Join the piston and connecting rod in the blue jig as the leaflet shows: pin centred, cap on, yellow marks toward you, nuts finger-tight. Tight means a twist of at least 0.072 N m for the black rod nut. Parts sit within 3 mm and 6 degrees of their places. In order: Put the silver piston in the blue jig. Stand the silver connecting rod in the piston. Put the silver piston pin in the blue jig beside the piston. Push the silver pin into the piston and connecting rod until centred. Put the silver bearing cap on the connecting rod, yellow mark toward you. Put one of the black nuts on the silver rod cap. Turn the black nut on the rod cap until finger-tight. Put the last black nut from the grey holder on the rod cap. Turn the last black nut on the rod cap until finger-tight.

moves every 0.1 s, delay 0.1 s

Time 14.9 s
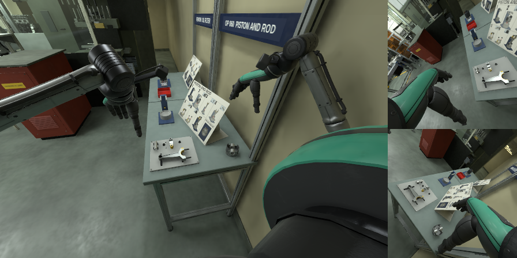C539 R547567367501600499446501584096t515488623i521606624m504606625r487607622l472604602e597575299 L453572343500600500554500416096t515512623i521394624m504394625r487393622l472396602e408539260

hold
R500503500e498505501 L500503500e501512501
R500510500e494515503 L500510500e504533504
R499519500e492526504 L500520500e507552505
R499526500e491532504 L500527501e510559505
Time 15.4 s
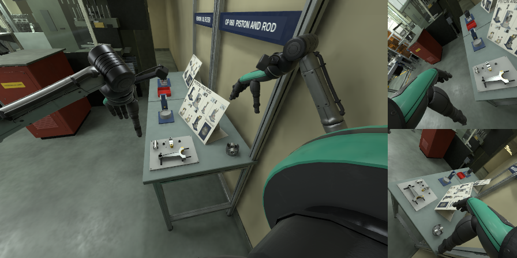C539 R547567367501600499446501584096t515488623i521606624m504606625r487607622l472604602e596575299 L453572343501600500554499416096t515512623i521394624m504394625r487393622l472396602e409542260

R500528501e492533503 L500528501e511558505
R500525500e493531503 L500525500e512554505
R501518499e494526506 L500518499e513549506
R501508499e495517507 L501509499e515538506
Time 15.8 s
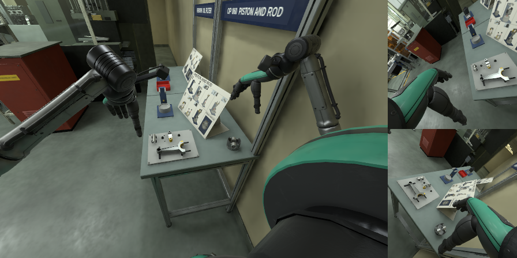C540 R548568365501600499446501584096t515488623i521606624m504606625r487607622l472604602e594578298 L454573341501600500554499416096t515512623i521394624m504394625r487393622l472396602e414554260

Re497507505 L501501499e511521503
hold
L500499499
hold
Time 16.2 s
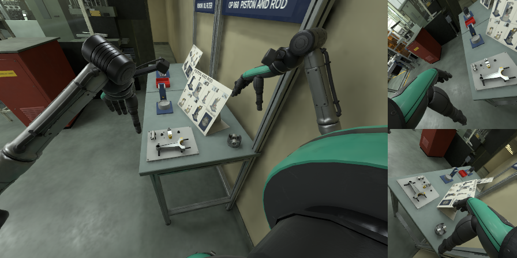C541 R549566365501600499446501584096t515488623i521606624m504606625r487607622l472604602e593579299 L455570340501600500554500416096t515512623i521394624m504394625r487393622l472396602e419561261

hold
B501500499
B504503494
B510507486
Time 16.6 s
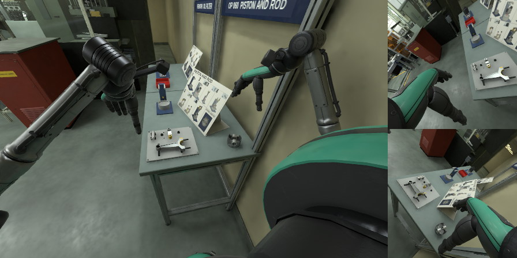C541 R549566365501600499446501584096t515488623i521606624m504606625r487607622l472604602e593579299 L454571340500600500554500416096t515512623i521394624m504394625r487393622l472396602e418561261

B517511476
B524514467
B530518459
B536520452
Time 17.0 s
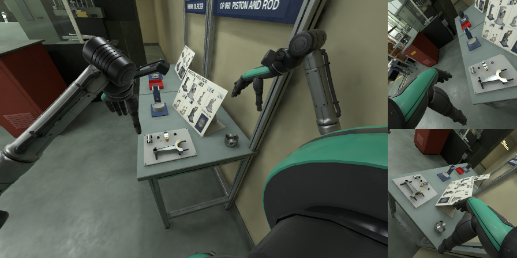C540 R549566365500600499446501584096t515488623i521606624m504606625r487607622l472604602e593579300 L454570340500600500554500416096t515512623i521394624m504394625r487393622l472396602e419561260

B540522446
B543524442
B544526439
B545526438
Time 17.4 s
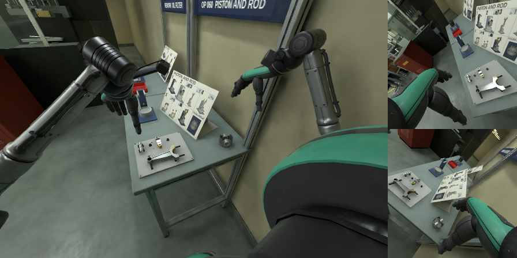C541 R549566365500600499446501584096t515488623i521606624m504606625r487607622l472604602e594579300 L454571340500600500554500416096t515512623i521394624m504394625r487393622l472396602e420561259

B545525439
R500500500 B543524441
B540523445
B536521451
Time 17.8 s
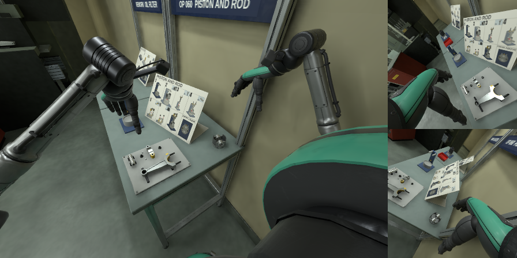C541 R549566365501600499446501584096t515488623i521606624m504606625r487607622l472604602e594579300 L455571340501600500554499416096t515512623i521394624m504394625r487393622l472396602e420561259

B531518458
B525515465
B519512474
B512507484
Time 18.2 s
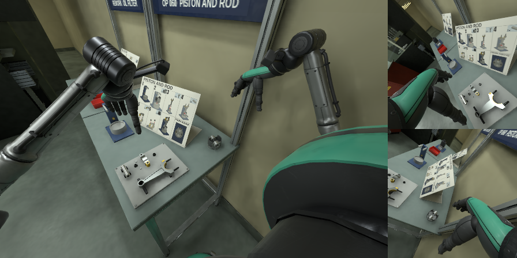C541 R549566365501600499446501584096t515488623i521606624m504606625r487607622l472604602e594579299 L455571340501600500554499416096t515512623i521394624m504394625r487393622l472396602e420561260

B505503493
hold
hold
hold
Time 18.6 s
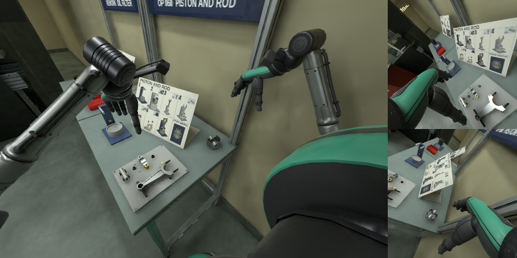C541 R548566365501600499446501584096t515488623i521606624m504606625r487607622l472604602e593579299 L454571340500600500554499416096t515512623i521394624m504394625r487393622l472396602e418561261

hold
hold
hold
hold
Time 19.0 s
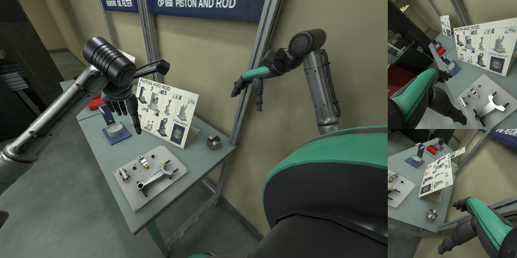C541 R549566365501600499446501584096t515488623i521606624m504606625r487607622l472604602e594579299 L455571340500600500554499416096t515512623i521394624m504394625r487393622l472396602e419561261

R500501500500501501500 L498499497
R498509502501507503500e505504490 L485499483e477496487
R496518505502514506500e505510482 L469500468e457492473
R494523505503518507500 L459500458e451494463
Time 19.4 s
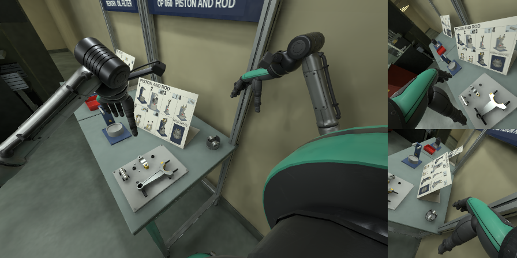C541 R548568365498600500451499587096t515488623i521606624m504606625r487607622l472604602e593579297 L451571336500600500554500416096t515512623i521394624m504394625r487393622l472396602e415561259

R493523506503519508500 L458500455e452492457
R494524506503519508500 L459500456e454486453
R495525507503518508500 L459499457e460488450
R495525507503518507500 L460499457e468495448
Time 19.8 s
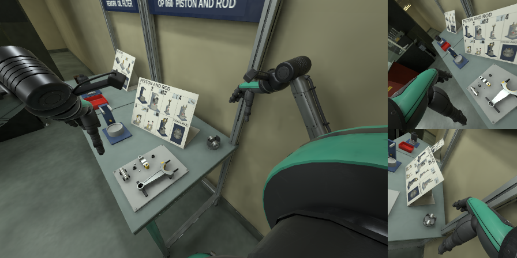C541 R545578368488599506476491597096t515488623i521606624m504606625r487607622l472604602e592587290 L435571320500600501554500416096t515512623i521394624m504394625r487393622l472396602e396557243

R495525506503519507500 L460500456e474499446
R494524506503519508500 L459500456
R494524506503518508500 L459500456
R494524506503518508500 L459500457
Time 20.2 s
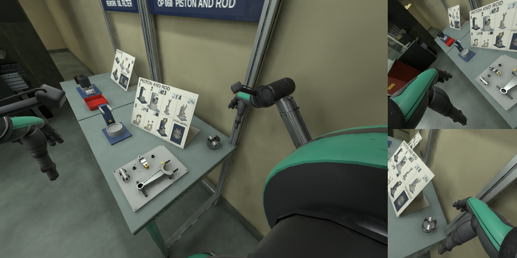C541 R543588371479597514503486599096t515488623i521606624m504606625r487607622l472604602e588594283 L418571302500600500554500416096t515512623i521394624m504394625r487393622l472396602e385556221

R494525506503518507500 L460500457
R494525506503519507500 L460500457
R494525506503519507500 L461499458
R493524506503519508500 L466499464
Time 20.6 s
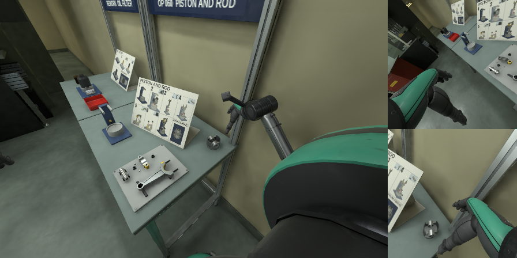C541 R540598374475594524530484594096t515488623i521606624m504606625r487607622l472604602e581601276 L402571285500600500554500416096t515512623i521394624m504394625r487393622l472396602e381552194

R493524506504518508500 L473499472
R494525507503518508500 L482500481
R494526507503518508500 L489500489
R493525507503519508500 L495500495
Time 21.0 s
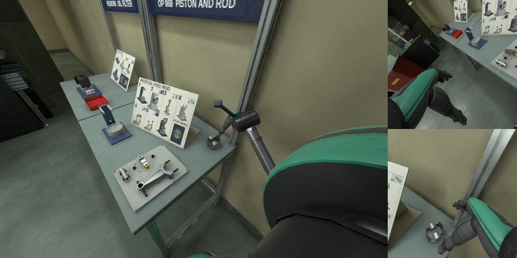C541 R538607377472589535554485583096t515488623i521606624m504606625r487607622l472604602e572606271 L392571275500600500554500416096t515512623i521394624m504394625r487393622l472396602e384542174

R493525506503519507500e476508493
R492524506503519507500e486504499
R493524506503518507500e490502502
R494525506503518508500e492501505
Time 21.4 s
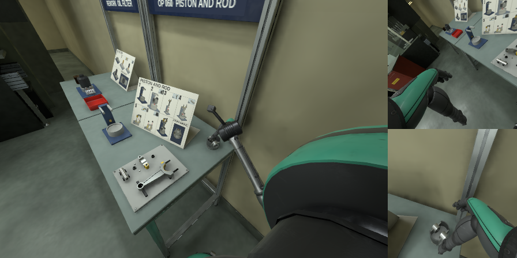C541 R535617380474585546575488565096t515488623i521606624m504606625r487607622l472604602e563610269 L391571274500600500554500416096t515512623i521394624m504394625r487393622l472396602e385540172

R493525507503519508500e490501507
R493524507503519508500e491500510
R493523506503518508500e489500510
R495520505502515507500e493499510
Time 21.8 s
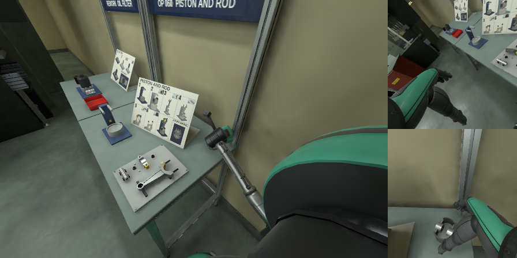C541 R532627383478580556590495543096t515488623i521606624m504606625r487607622l472604602e559610271 L391571274500600500554500416096t515512623i521394624m504394625r487393622l472396602e385541172

R496515504501511505500e497499510
R498508503501507503500e500499508
R499504501
hold
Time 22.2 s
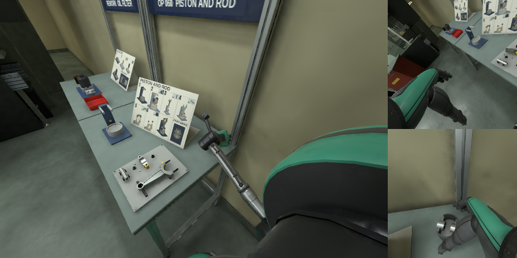C541 R531632385481577561596500529096t515488623i521606624m504606625r487607622l472604602e557610275 L391571274500600500554500416096t515512623i521394624m504394625r487393622l472396602e385540172

R500500500
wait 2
R500508504500498500500t500505501i500495501m500495500r500495500l500497502
R499516507500497500500
R499520508t500504501i500495501m500495500r500495500l500497502
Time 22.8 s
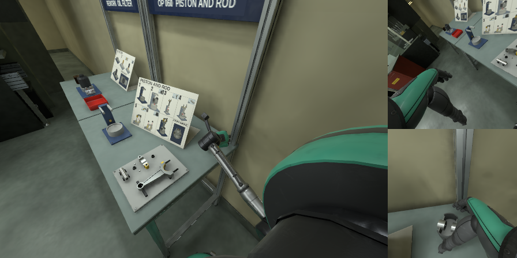C541 R531634386481577561595500531096t515491624i521602625m504604625r488604622l472603603e557610275 L391570274500600500554500416096t515512623i521394624m504394625r487393622l472396602e385541172

R499517506500499500500t500504501m500499500r500497500l500497501
R499513503t500509502i500496501m500499500l500498501
R499509502t500502500i500499500
Rt500504500i500498500m500498500
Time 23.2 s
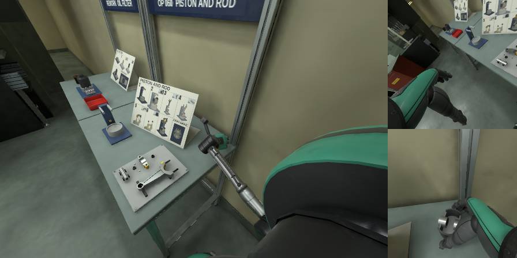C541 R530641388480577560595500532087t515498625i521598626m504601625r488600622l472600605e557609276 L391570274500600500554500416096t515512623i521394624m504394625r487393622l472396602e385541172

Rt500496499i500502499
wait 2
Rt500504500i500494500m500495500r500495500l500499501
R500499499
Ri500494500m500495500r500495500l501497501
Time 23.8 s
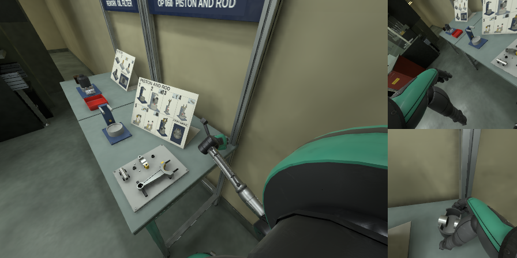C541 R530641388480577560595500532087t515496625i521598625m504598625r488599622l472599605e556610276 L391570274500600500554500416096t515512623i521394624m504394625r487393622l472396602e385540172

Rt500503500i500494500m500495500r500495500l501495502
Rt500503500i500494500m500495500r500495500l500495502
Rt500503500i500499500m500495500r500495500l499494502
Rt500503500m500495500r500495500l499494501
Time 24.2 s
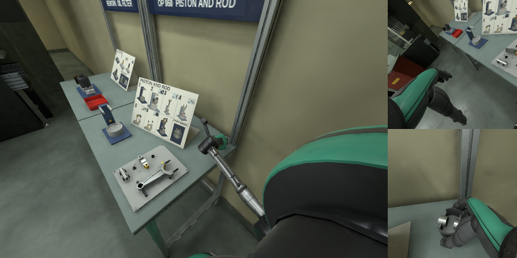C541 R530641388480577560595500532075t515501625i521590625m504591625r488592622l473591608e556610276 L391570274500600500554500416096t515512623i521394624m504394625r487393622l472396602e385541172

R500499500t500503500m500495500r500495500l500497500
Rt500503500m499500500r500495500l500501499
Rt500512500i500492500m500497499l499503498
Rt501526498i500484500m500493499l499503498
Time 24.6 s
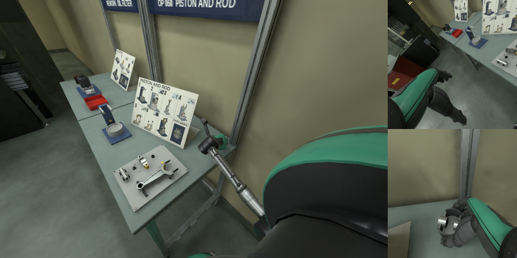C541 R530641388480577560595500532071t515503625i521590625m504589625r488585622l474583611e556610276 L391570274500600500554500416096t515512623i521394624m504394625r487393622l472396602e385541172

Rt502538495i499479499m501488499l499503498
Rr500494500l499503498
R500498500t503537493i499478498m501485498l499501498
R499489500
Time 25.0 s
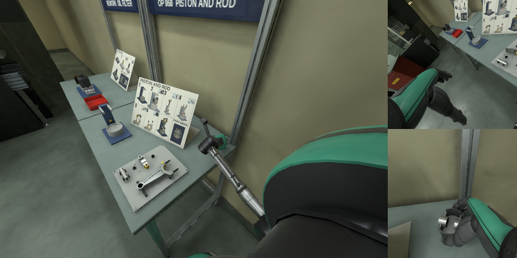C541 R530641388480577560595500532067t515507625i521588625m504589625r488584622l473582611e556610276 L391570274500600500554500416096t515512623i521394624m504394625r487393622l472396602e385541172

R497478499
R488466495t502537493e497499504
R479460490
R468462486500501500500e490498510
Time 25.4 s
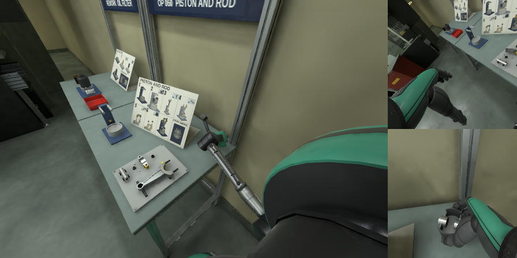C541 R528634387480577560595500532066t516507625i521588625m504588625r487583622l472583609e556609277 L391570274500600500554500416096t515512623i521394624m504394625r487393622l472396602e385540171

R462470482e489498512
R457478481500501500500e486498512
R454484480e485497514
R453487479500501500500e481497512
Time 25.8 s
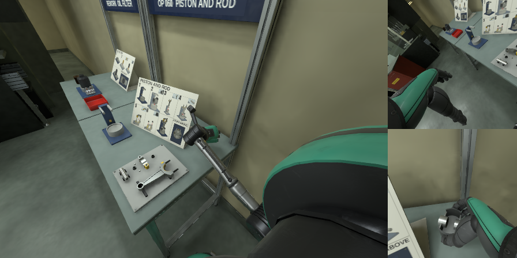C541 R514621381481577561595500531066t516507625i521588625m504588625r487583622l472583609e551609281 L391571274500600500554500416096t515512623i521394624m504394625r487393622l472396602e385541172

R454487478e475497508
R453487478e469498503
R455487479500500500500e468497502
R463490483e472497501
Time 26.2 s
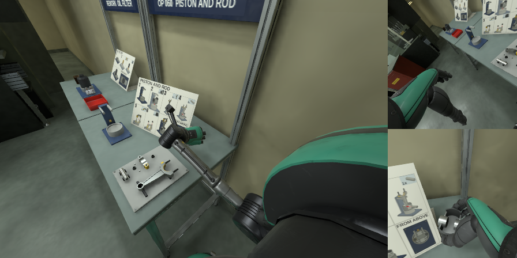C541 R496616372481577561596500530066t516507625i521588625m504588625r487583622l472583609e542608284 L391571274500600500554500416096t515512623i521394624m504394625r487393622l472396602e385541172

R472492487500501500500e479496501
R484495492t500537493r501495499
R492497496
hold
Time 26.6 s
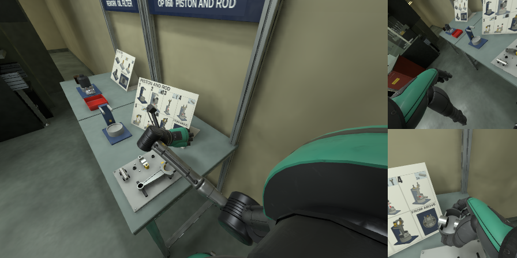C541 R484613367483577561596499528066t516507625i521588625m504588625r487583622l472583609e533606285 L391571274500600500554500416096t515512623i521394624m504394625r487393622l472396602e385541172

R499499499
hold
hold
B500502498
B501506494
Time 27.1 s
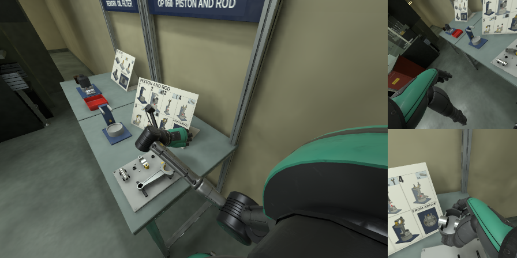C541 R483613367482577561596499529066t515507625i521587625m504588625r488583621l472583609e532606285 L391571274500600500554500416096t515512623i521394624m504394625r487393622l472396602e385541172

B501512486
B502518479
B503525471
B504531464
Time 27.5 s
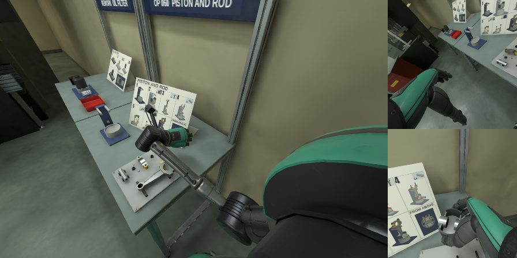C541 R483613367482577561596500529066t515507625i521587625m504588625r488583621l472583609e531606284 L391571274500600500554500416096t515512623i521394624m504394625r487393622l472396602e385540171

B504537456
B505542450
Rt503537493 B506547445
B507551440
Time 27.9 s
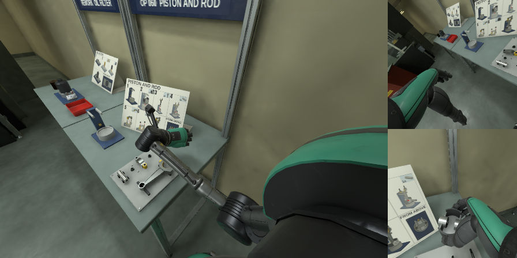C541 R483613367482577561596500529066t515507625i521587625m504588625r488583621l472583609e532606284 L391571274500600500554500416096t515512623i521394624m504394625r487393622l472396602e385541171

B508554436
B509558432
B509560429
B509562426
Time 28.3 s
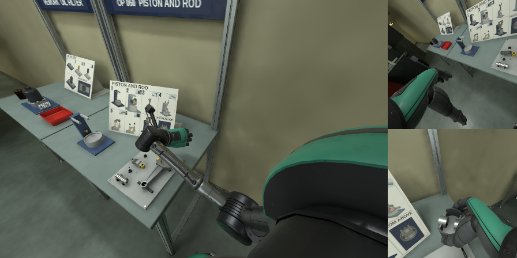C541 R483613367482577561596500529066t515507625i521588625m504588625r488583621l472583609e532606285 L391571274500600500554500416096t515512623i521394624m504394625r487393622l472396602e385541172

B509563425
B509564425
B509563426
B510562427
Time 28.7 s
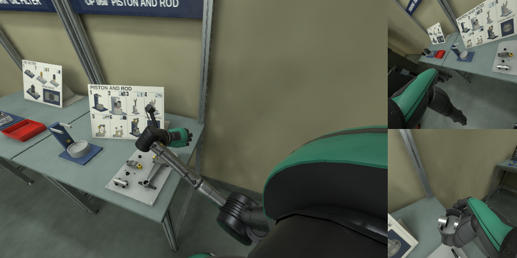C541 R483613367482577561596499529066t515507624i521588625m504588625r488583621l472583609e532606285 L391571274500600500554500416096t515512623i521394624m504394625r487393622l472396602e385541172

B509560429
B509558432
B507555436
B507551440
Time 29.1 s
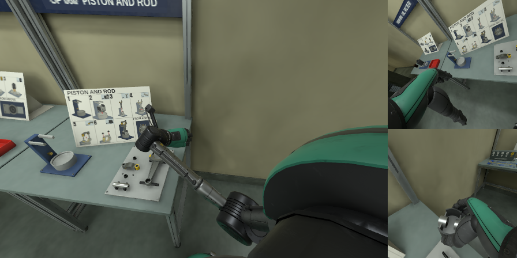C541 R483613367482577561596499529066t515507624i521588625m504588625r488583621l472583609e532606285 L391571274500600500554500416096t515512623i521394624m504394625r487393622l472396602e386541172

B506546445
B506542451
B504537457
B504530464
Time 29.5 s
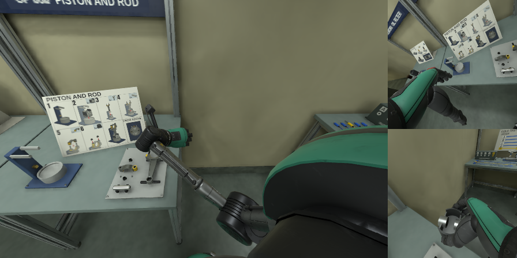C540 R483613367482577561596499529066t515507624i521588625m504588625r488583621l472583609e532606285 L391571274500600500554500416096t515512623i521394624m504394625r487393622l472396602e386541172

B503524471
B502518479
B500512486
B500506494
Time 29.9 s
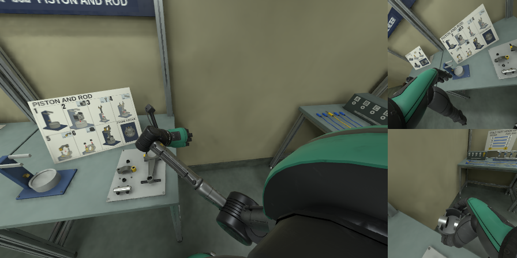C541 R483613367482577561596499529066t515507624i521588625m504588625r488583621l472583609e533606285 L391571274501600500554499416096t515512623i521394624m504394625r487393622l472396602e386541172

B502505497
B504510496
B507519491
Rt501537493 B510527487
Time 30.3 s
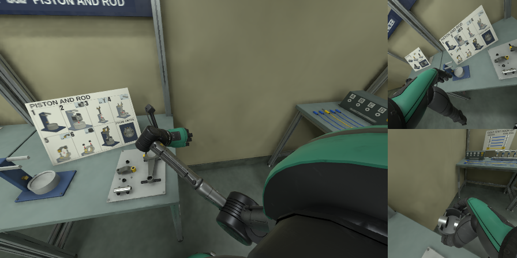C541 R483613367482577561596500529066t515507624i521588625m504588625r488583621l472583609e531606285 L391570274500600500554500416096t515512623i521394624m504394625r487393622l472396602e384541172

B514535483
B516542480
B518549476
B521554473
